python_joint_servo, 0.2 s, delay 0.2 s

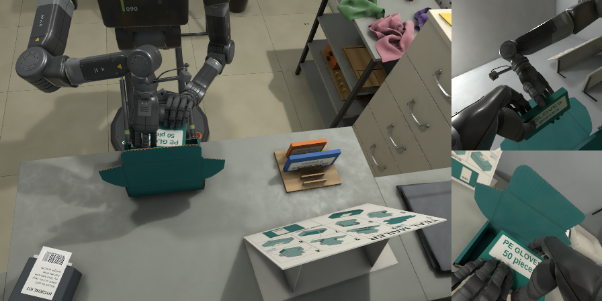R joints 81 14 -69 96 45 -105 79, 513 -6 954, -10 2 -100, 98 -18 -10, 84, tips 15 -2 125, 21 97 126, 4 97 125, -12 98 122, -28 94 108. L joints 3 11 -27 111 26 19 -26, 485 42 954, 94 -33 -7, -4 11 -99, 17, tips 16 -30 125, 21 -62 126, 4 -61 126, -12 -60 122, -27 -59 109. Torso joints 255. Base. Camera 1074 31 1800, -49 16 -86, 16 98 9
right.servo_j([1.408, 0.237, -1.197, 1.674, 0.793, -1.840, 1.372])
right.gripper.move(0.084)
right.move_thumb(0.015, -0.002, 0.125)
right.move_index(0.021, 0.097, 0.126)
right.move_middle(0.004, 0.097, 0.125)
right.move_ring(-0.012, 0.098, 0.122)
right.move_little(-0.028, 0.094, 0.108)
left.servo_j([0.052, 0.191, -0.464, 1.937, 0.457, 0.329, -0.450])
left.gripper.move(0.017)
left.move_thumb(0.016, -0.030, 0.125)
left.move_index(0.021, -0.062, 0.126)
left.move_middle(0.004, -0.061, 0.126)
left.move_ring(-0.012, -0.060, 0.122)
left.move_little(-0.027, -0.059, 0.109)
torso.move(0.255)
base.move(0.000, 0.000, 0.000)

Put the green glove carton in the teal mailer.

right.gripper.move(0.069)
right.move_thumb(0.016, 0.023, 0.125)
right.move_index(0.021, 0.084, 0.127)
right.move_middle(0.004, 0.089, 0.125)
right.move_ring(-0.012, 0.095, 0.123)
left.gripper.move(0.030)
left.move_thumb(0.015, -0.025, 0.125)
left.move_index(0.021, -0.069, 0.126)
left.move_middle(0.004, -0.070, 0.126)
left.move_ring(-0.012, -0.069, 0.122)
left.move_little(-0.028, -0.071, 0.109)
